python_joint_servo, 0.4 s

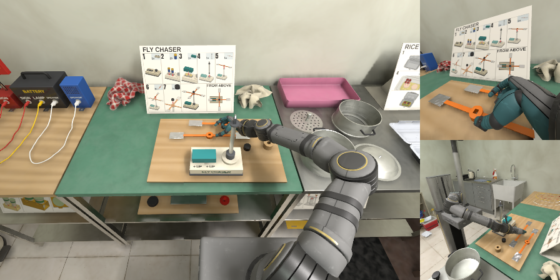R joints 46 79 63 87 -1 14 -17, 607 135 53, -6 80 -60, 100 7 0, 31, tips 13 9 104, 13 69 105, 5 37 62. Torso joints 550. Base. Head 1 50. Camera 17 159 698, 64 1 -77, 1 -100 0
arm.servo_j([0.802, 1.383, 1.094, 1.514, -0.011, 0.247, -0.300])
arm.gripper.move(0.031)
arm.move_thumb(0.013, 0.009, 0.104)
arm.move_index(0.013, 0.069, 0.105)
arm.move_middle(0.005, 0.037, 0.062)
torso.move(0.550)
base.move(0.000, 0.000, 0.000)
head.move(0.010, 0.880)

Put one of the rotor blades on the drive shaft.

arm.servo_j([0.749, 1.443, 1.082, 1.498, -0.022, 0.188, -0.319])
head.move(0.009, 0.880)
